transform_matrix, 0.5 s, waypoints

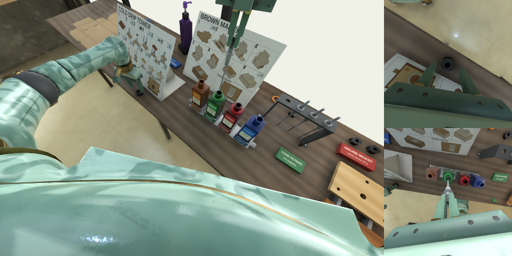R 480 -13 370, 0 0 -100, -10 -100 0, 7. L 530 410 49, 0 0 -100, 19 98 0, 56. Base. Camera 120 14 569, 42 10 -90, 22 -97 0
right matrix: 0.995 -0.099 -0.002 0.480 -0.099 -0.995 0.002 -0.013 -0.002 -0.002 -1.000 0.370; gripper: 0.007
left matrix: -0.981 0.194 0.004 0.530 0.194 0.981 0.002 0.410 -0.003 0.003 -1.000 0.049; gripper: 0.056
base: 0.000 0.000 0.000

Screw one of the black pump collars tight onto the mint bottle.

right matrix: 0.995 -0.099 -0.003 0.481 -0.099 -0.995 0.002 -0.014 -0.003 -0.001 -1.000 0.301; gripper: 0.004
left matrix: -0.981 0.193 -0.003 0.530 0.193 0.981 -0.006 0.409 0.002 -0.006 -1.000 0.012
